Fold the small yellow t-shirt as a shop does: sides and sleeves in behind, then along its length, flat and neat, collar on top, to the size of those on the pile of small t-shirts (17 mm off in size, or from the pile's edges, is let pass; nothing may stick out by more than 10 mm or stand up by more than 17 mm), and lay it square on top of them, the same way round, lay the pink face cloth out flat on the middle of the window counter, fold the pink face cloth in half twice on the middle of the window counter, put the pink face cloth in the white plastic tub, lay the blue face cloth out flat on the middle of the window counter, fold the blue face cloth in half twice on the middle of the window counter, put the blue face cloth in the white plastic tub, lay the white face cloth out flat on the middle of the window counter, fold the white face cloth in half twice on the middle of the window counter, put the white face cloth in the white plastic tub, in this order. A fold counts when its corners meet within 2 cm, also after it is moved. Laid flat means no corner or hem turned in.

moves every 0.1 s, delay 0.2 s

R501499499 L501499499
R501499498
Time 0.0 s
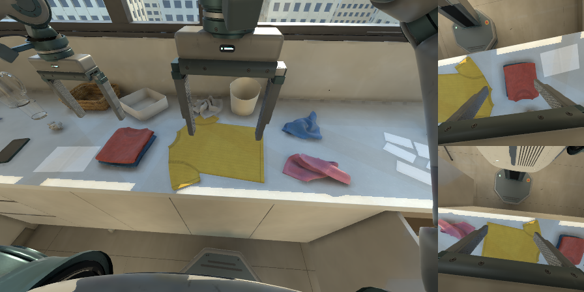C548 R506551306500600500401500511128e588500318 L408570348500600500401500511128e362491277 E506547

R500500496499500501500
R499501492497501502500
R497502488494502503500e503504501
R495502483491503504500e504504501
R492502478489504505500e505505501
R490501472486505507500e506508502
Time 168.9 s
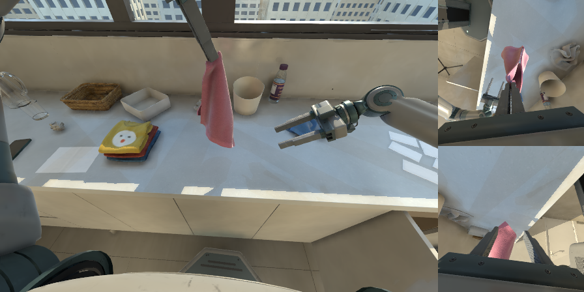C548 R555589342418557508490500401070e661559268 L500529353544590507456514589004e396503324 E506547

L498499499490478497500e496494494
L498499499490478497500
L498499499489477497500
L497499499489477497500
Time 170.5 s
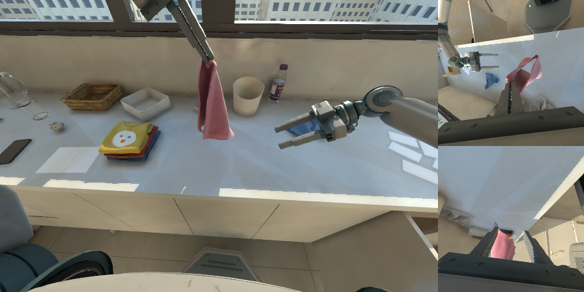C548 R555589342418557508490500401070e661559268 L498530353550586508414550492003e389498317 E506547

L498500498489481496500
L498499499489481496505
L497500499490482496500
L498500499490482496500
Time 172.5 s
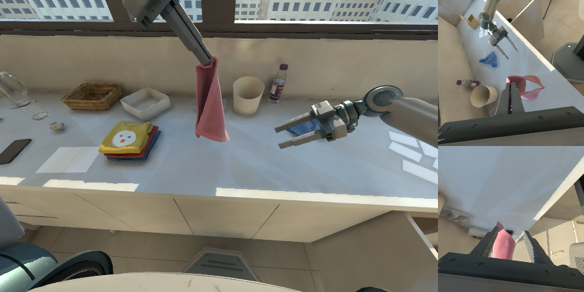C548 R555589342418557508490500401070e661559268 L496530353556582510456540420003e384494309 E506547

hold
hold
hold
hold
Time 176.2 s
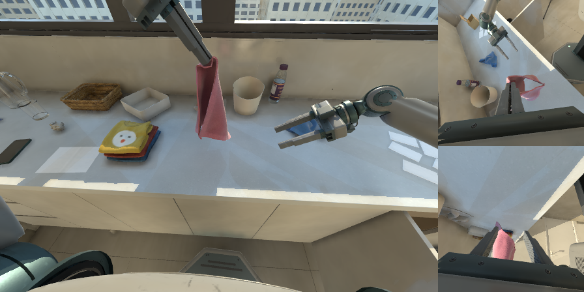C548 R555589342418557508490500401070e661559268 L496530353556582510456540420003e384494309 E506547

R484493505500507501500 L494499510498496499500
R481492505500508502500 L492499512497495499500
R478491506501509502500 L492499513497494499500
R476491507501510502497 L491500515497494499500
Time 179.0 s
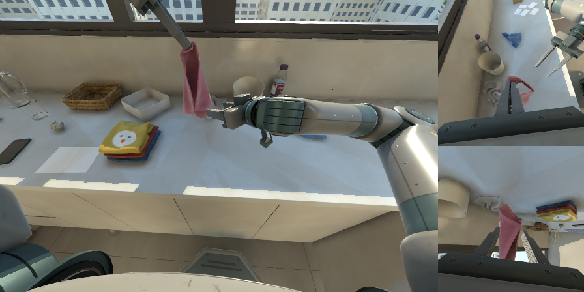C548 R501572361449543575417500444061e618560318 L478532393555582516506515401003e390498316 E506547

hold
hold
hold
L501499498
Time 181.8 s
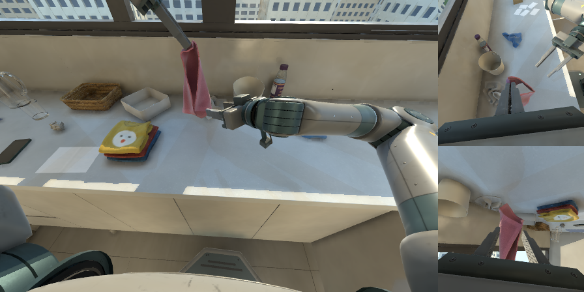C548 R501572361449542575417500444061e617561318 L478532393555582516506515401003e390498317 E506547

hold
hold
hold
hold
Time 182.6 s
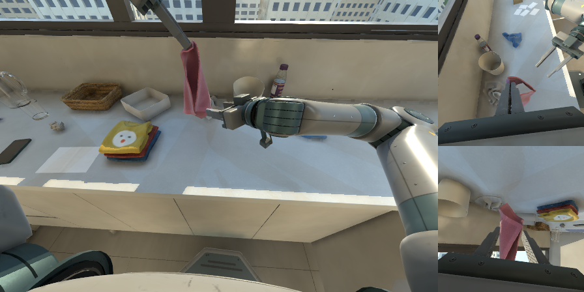C548 R501572361449542575417500444061e617561318 L478532393555582516506515401003e390498317 E506547

hold
hold
hold
hold
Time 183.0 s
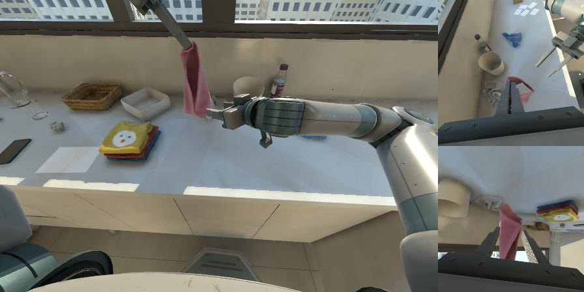C548 R501572361449542575417500444061e617561318 L478532393555582516506515401003e390498317 E506547

hold
hold
hold
hold
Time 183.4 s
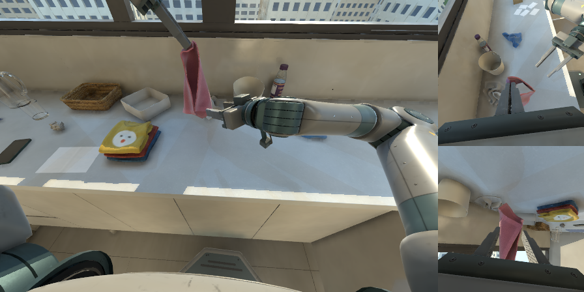C548 R501572361449542575417500444061e617561318 L478532393555582516506515401003e390498317 E506547

hold
hold
hold
hold
hold
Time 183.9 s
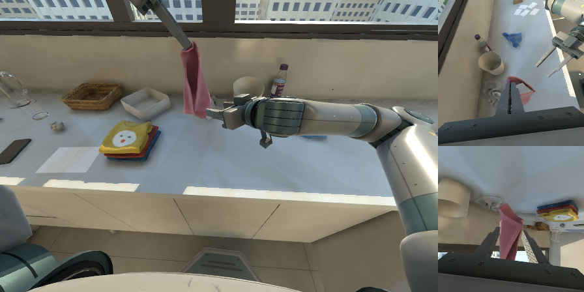C548 R501572361449542575417500444061e617561318 L478532393555582516506515401003e390498317 E506547

hold
R495495499500501500495
R490491500
R484486501500502500497
R482485502500503500494e475487514
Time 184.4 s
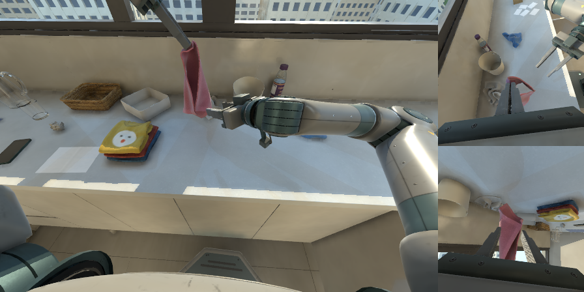C548 R500571361450542575417500444057e617560319 L478532393555582516506515401003e390498317 E506547

R480484503500503500496e473484514
R480484504500504500494
R479485504500504500494
R478486505500504500494
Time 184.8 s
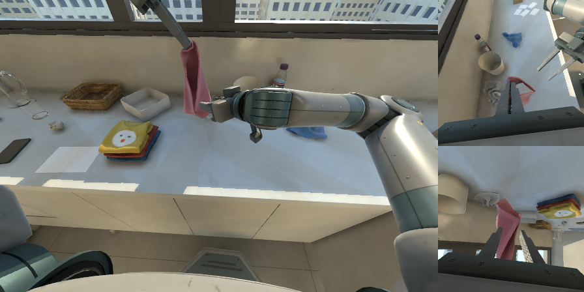C548 R494566363452542577415500447044e609556323 L478532393555582516506515401003e390498317 E506547

R478488507500504500500
R478489508500504500494
R479491509500505500500
R479492510501505500497 L501499498
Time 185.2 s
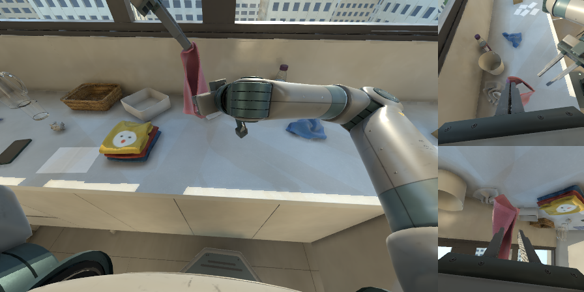C548 R487563365456543579413500451032e598552328 L478532393555582516506515401003e390498317 E506547

R480496513
R481499517500503501500e480500505
R483503525500501501500e487502503
R484506531
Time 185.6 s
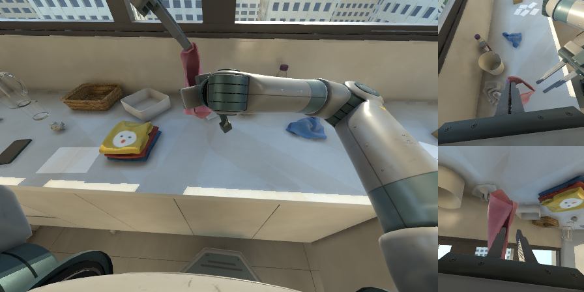C548 R479561369460543581410501455029e588550331 L478532392555582516506515401003e390498317 E506547

R487510533
R489512529
R494515518
R497517506
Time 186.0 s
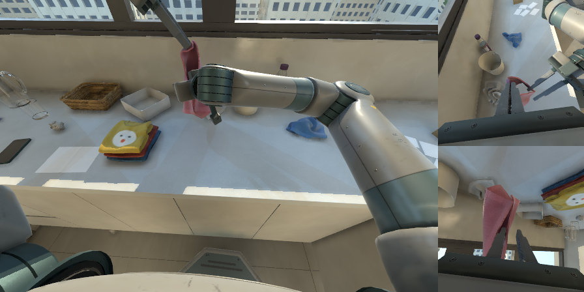C548 R474563380460543581410500456029e583550332 L478532392555582516506515401003e390498317 E506547

R501520496
R502523490
R503524489e503517498
R503523489e503515498
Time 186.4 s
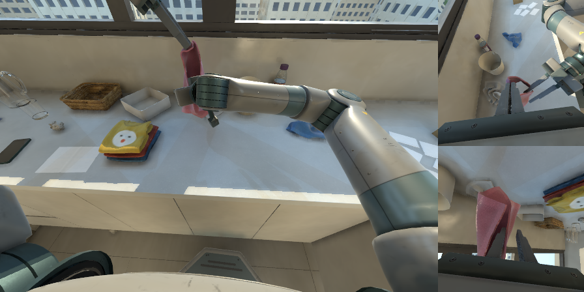C548 R473569383460542581410500456029e582555332 L478532392555582516506515401003e390498317 E506547

R503522489 L501499499
R503520490
R502518491
R502516492
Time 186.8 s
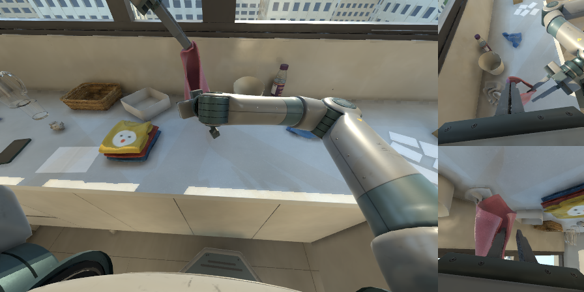C548 R473577379460542581410500456029e583561331 L478532392555582516506515401003e390498317 E506547

R502514492
R502512493
R502508495
hold
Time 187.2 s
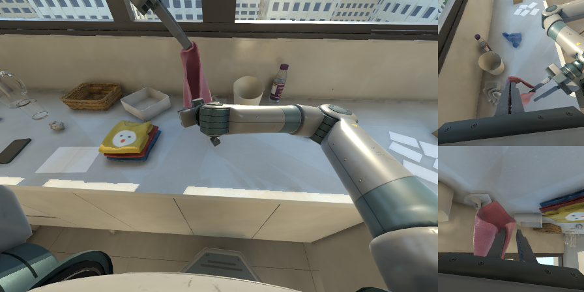C548 R474583377460542581410500456029e584566331 L478532393555582516506515401003e390498317 E506547

R501500498
hold
hold
hold
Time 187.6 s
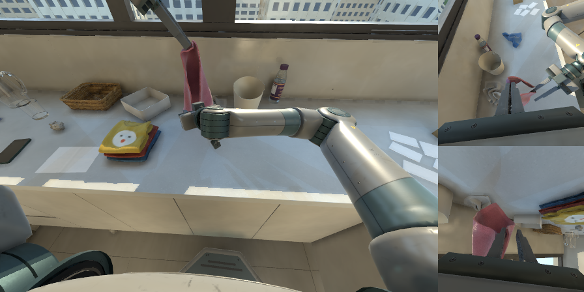C548 R474585376460542581410500456029e584568330 L478532393555582516506515401003e390498317 E506547

R501499499
hold
hold
hold
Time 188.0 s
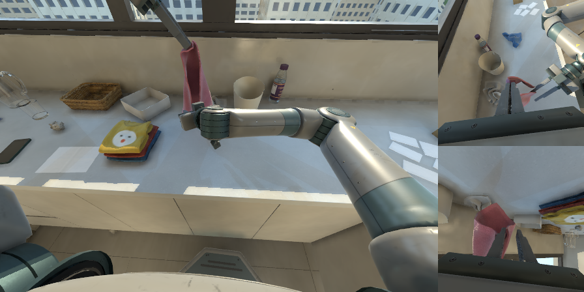C548 R474585376460542581410500456029e584568330 L478532393555582516506515401003e390498317 E506547

hold
hold
hold
hold
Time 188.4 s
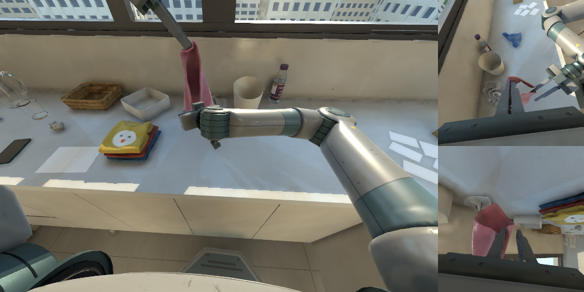C548 R474585376460542581410500456029e584568330 L478532393555582516506515401003e390498317 E506547

R504496492
R506493484e503495500
R509490477e504493500
R510488475
R512486477
R512484481500501500500
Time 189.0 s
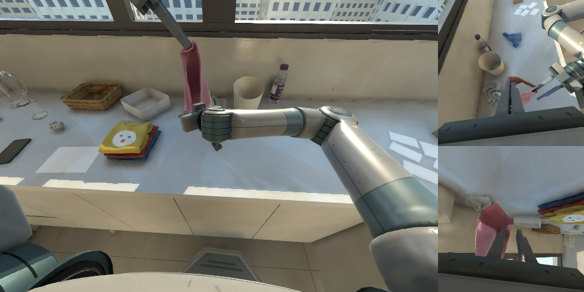C548 R475583372460542581410500456029e585567330 L478532393555582516506515401003e390498317 E506547

R513482487500504500500
R513480493500508500504
R514477498500511500500
R514475500500513500500e484481505
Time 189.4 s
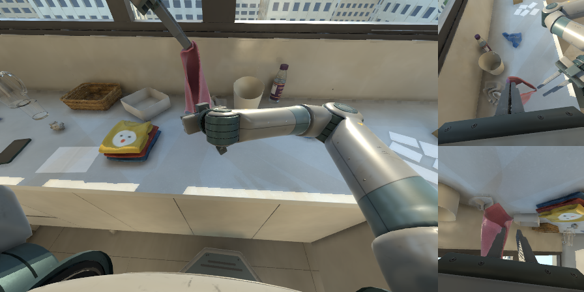C548 R479579366461542582410500457029e586564330 L478532393555582516506515401003e390498317 E506547

R514474502500514500500
R512474504500513500500
R509477505500513500500
R506479507500512500503
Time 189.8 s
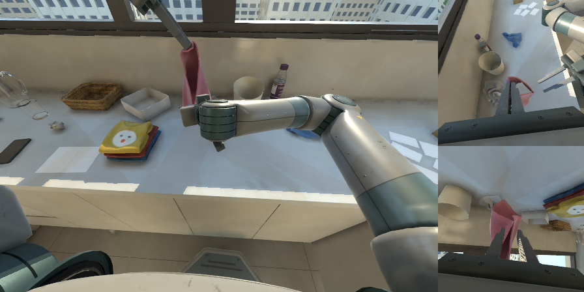C548 R483571366472542586405500470033e581558332 L478532393555582516506515401003e390498317 E506547

R504482510500511500500e481483502
R503484513500510499500e487478502 Le502500503
R502486515501509500500e492472501
R501489514501507500500e495471500
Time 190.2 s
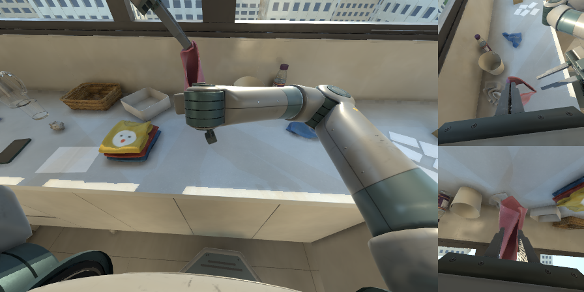C548 R485564369485543589401500483036e574553333 L478532393555582516506515401003e390498317 E506547

R501492510e498478499
R501495505500502500500e500487499
hold
hold
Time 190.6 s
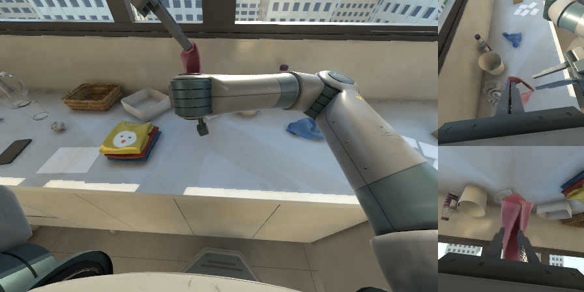C548 R486561374493542590400500492036e571544333 L478533393555582516506515401003e390498317 E506547

hold
hold
hold
hold
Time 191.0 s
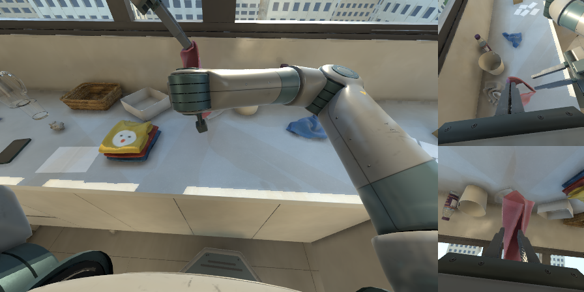C548 R486560374494542590400500493036e571541333 L478532393555582516506515401003e390498317 E506547

hold
hold
hold
R501500505 Le501498503
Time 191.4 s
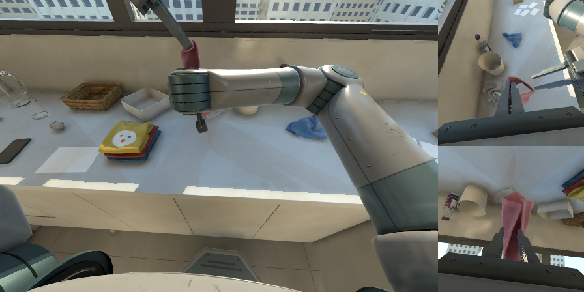C548 R486560374494542590400500493036e571541333 L478532393555582516506515401003e390498317 E506547

R501500511
R501501516
R500503518
R500505518
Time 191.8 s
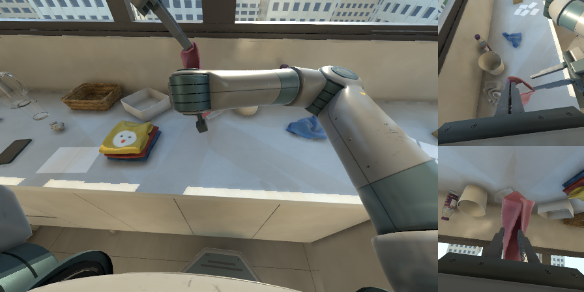C548 R486561376494542590400500493036e572542333 L478532393555582516506515401003e390498317 E506547

R499506517
R500508513
R500510509
R501514503e501508500
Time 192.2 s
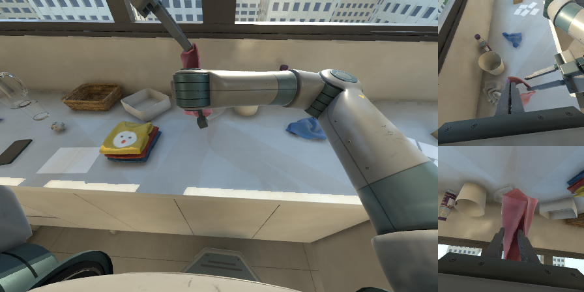C548 R485563382494543590400500493036e573544333 L478533393555582516506515401003e390499317 E506547

R501517497
R501520492
R501523488500500500497
R501523487
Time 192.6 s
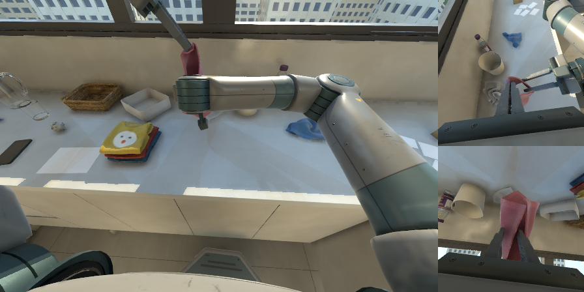C548 R485568385494542590400500493036e573547333 L478533393555582516506515401003e390498317 E506547

R501521487
R501518489
R501516490e500508500
R500513491e500506500
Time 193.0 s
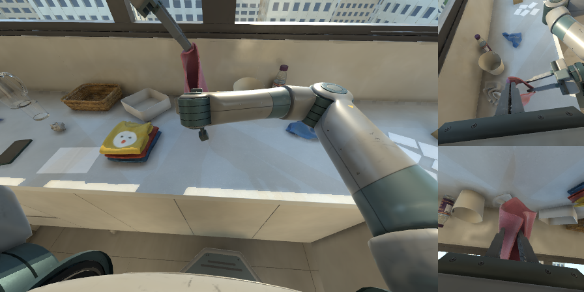C548 R485575381494542590400500493033e573552333 L478533393555582516506515401003e390498317 E506547

R501510493500500500503e500505500
R501506495e498506499
hold
hold
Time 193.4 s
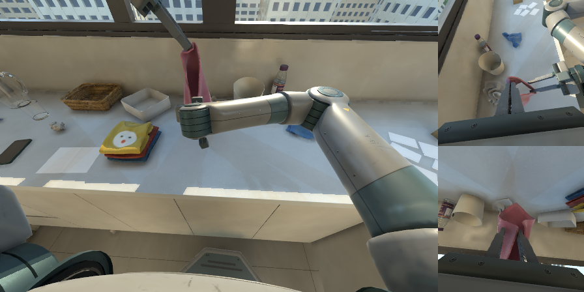C548 R485580378494542590400500493035e573554333 L478533393555582516506515401003e390498317 E506547

hold
hold
hold
hold
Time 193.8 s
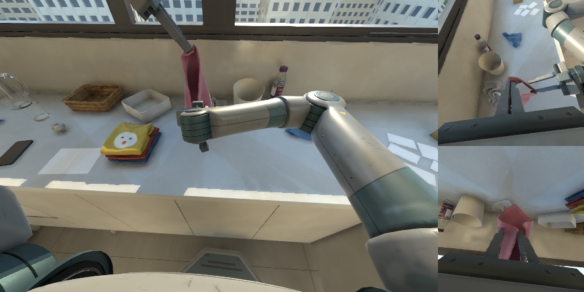C548 R485583378494543590400500493036e572557333 L478534393555582516506515401003e389499317 E506547

hold
hold
hold
hold
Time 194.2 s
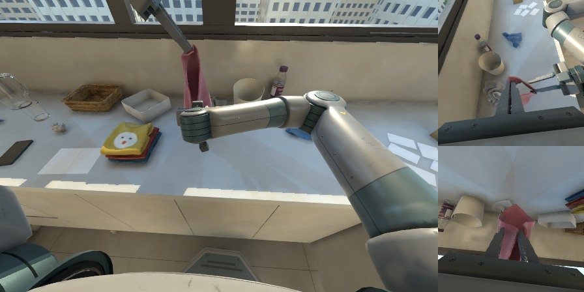C548 R485583378494543590400500493036e572557333 L478534393555582516506515401003e389499317 E506547

hold
hold
R502499499500500500496
R503499500
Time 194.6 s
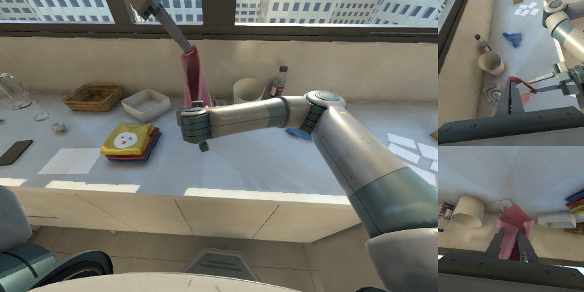C548 R485583378494543590400500493036e572557333 L478534393555582516506515401003e389499317 E506547

R504499500500500500496
R505499500
R505499500501500500496
R505499500
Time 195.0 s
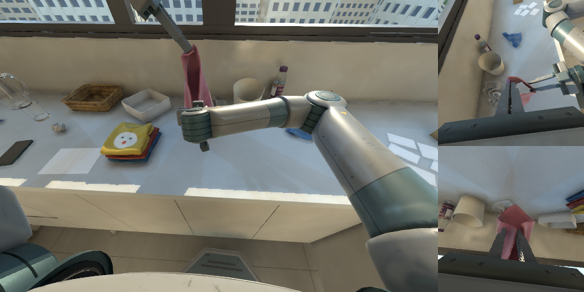C548 R486583378494543590400500493028e573557333 L478534393555582516506515401003e390499317 E506547

R505500500500500500496
R504500500
R503499500500500500496
hold
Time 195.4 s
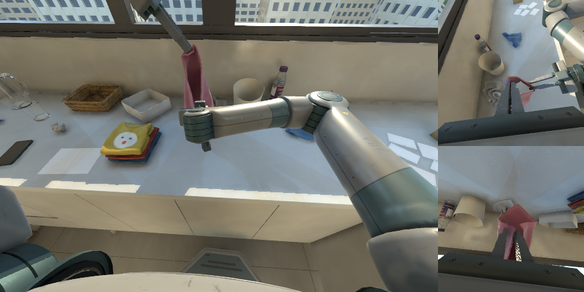C548 R487583379494542590400500493020e574557333 L478534393555582516506515401003e389499317 E506547

R502499499500500500496
hold
R501499499500500501497
hold
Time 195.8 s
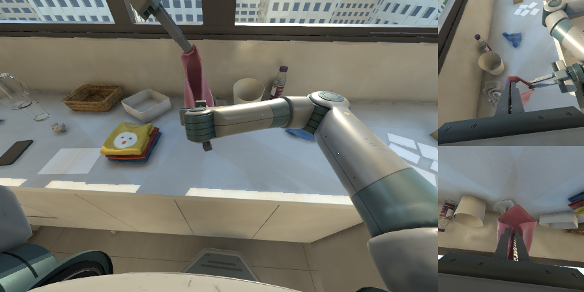C548 R488583379494542590400500493012e575557333 L478534393555582516506515401003e389499317 E506547

R501499499500500500497
hold
R501499498500500500497
hold
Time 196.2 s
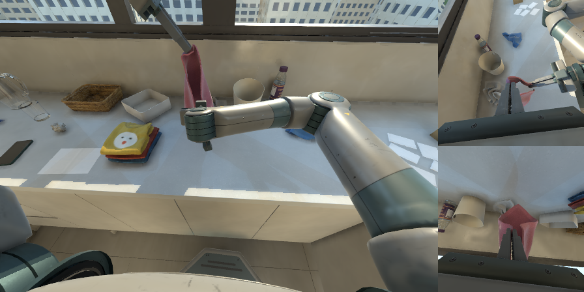C548 R488583379494543590400500493004e575557333 L478534393555582516506515401003e389499317 E506547

hold
hold
hold
R505498498499498499505 L502499498501502501500
R508497497498496499500 L502499498501504501500
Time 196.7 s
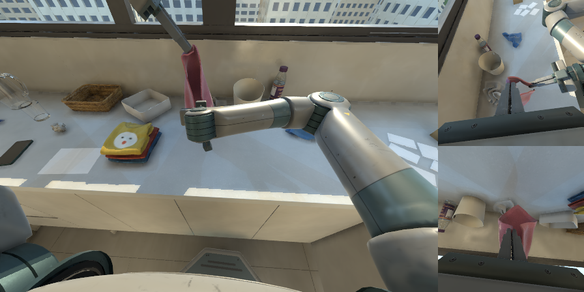C548 R488583379494543590400500493003e575558333 L478534393555582516506515401003e389499317 E506547

R511495497497494499500 L503500497502506502500
R512495496497492499500 L504500497503507502500
R514495496496491498500 L504501497504508502500
R514495495496491498500e531492494 L503501497504508503500
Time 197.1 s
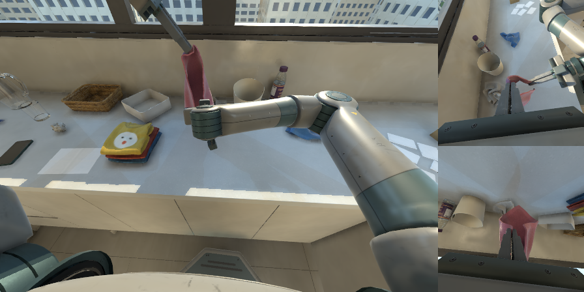C548 R490583378490545589401501488003e579557332 L479535392555582514501516401003e390499317 E506547

R515494494496490498500e534491492 L503501497504509503500
R516494494495490498500e535490491 L503501496504509503500e507501506
R517493495495489498500e538490489 L504501496505510503500e506502504
R518494495494488498500e539490488 L505503496505511504500e508505505
